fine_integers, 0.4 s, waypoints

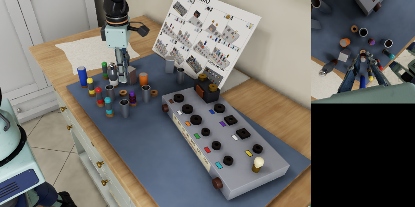R 445 119 113, 1 0 -100, -63 -78 -1, 21. Base. Camera 117 -523 600, 44 61 -66, 81 -59 0
44462,11942,11270,-29560,10489,-92,2089,0,0,0

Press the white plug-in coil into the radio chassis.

46972,5273,14535,-28444,13244,32,12,-3,-1,0
